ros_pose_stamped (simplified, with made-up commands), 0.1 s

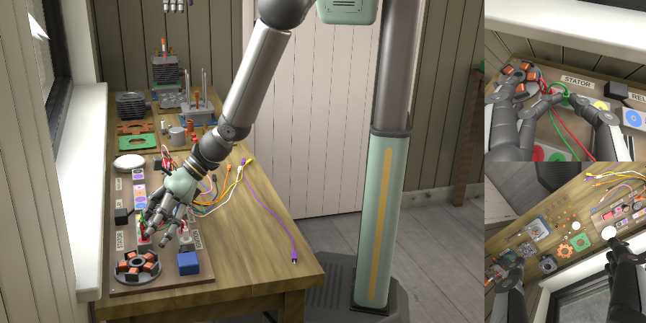R 546 39 454, 0 0 -100, 0 100 0, 126, tips 0 -75 145, 23 74 147, 0 74 147, -23 74 147. L 426 666 66, 58 49 -65, 63 -77 -2, 5, tips 0 13 144, 23 -77 145, 0 -10 146, -23 -77 145. Base. Camera -32 1587 686, 22 -88 -43, -97 -24 -1
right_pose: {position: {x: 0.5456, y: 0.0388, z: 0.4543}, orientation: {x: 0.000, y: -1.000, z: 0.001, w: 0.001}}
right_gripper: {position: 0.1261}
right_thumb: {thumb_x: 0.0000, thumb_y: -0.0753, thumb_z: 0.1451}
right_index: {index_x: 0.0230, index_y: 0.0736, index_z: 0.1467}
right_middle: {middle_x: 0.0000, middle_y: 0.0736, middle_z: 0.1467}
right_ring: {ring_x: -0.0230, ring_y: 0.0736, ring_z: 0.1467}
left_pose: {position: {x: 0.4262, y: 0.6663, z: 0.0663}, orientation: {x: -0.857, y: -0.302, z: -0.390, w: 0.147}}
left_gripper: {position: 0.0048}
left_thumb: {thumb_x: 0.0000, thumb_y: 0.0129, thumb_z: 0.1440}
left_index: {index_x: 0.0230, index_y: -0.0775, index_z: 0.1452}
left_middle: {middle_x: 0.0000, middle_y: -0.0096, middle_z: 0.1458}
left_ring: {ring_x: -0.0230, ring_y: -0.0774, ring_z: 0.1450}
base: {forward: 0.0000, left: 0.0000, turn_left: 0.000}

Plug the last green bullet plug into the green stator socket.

right_pose: {position: {x: 0.5458, y: 0.0392, z: 0.4544}, orientation: {x: 0.000, y: -1.000, z: 0.001, w: 0.001}}
left_pose: {position: {x: 0.4260, y: 0.6667, z: 0.0567}, orientation: {x: -0.858, y: -0.301, z: -0.389, w: 0.147}}
left_gripper: {position: 0.0001}
left_thumb: {thumb_x: 0.0000, thumb_y: -0.0110, thumb_z: 0.1316}
left_index: {index_x: 0.0230, index_y: -0.0774, index_z: 0.1453}
left_middle: {middle_x: 0.0000, middle_y: 0.0264, middle_z: 0.1218}
left_ring: {ring_x: -0.0230, ring_y: -0.0773, ring_z: 0.1451}
